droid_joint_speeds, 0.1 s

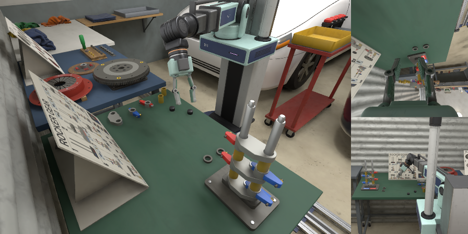R joints -21 93 73 73 25 -71 -51, 659 335 914, 20 50 -84, -93 37 0, 40. Torso joints 586. Camera 1031 759 1264, -49 -63 -60, -78 62 -2

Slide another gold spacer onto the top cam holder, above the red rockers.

[0.23, -0.09, -0.061, -0.061, -0.22, 0.01, 0.16, 0.58, 0.000]
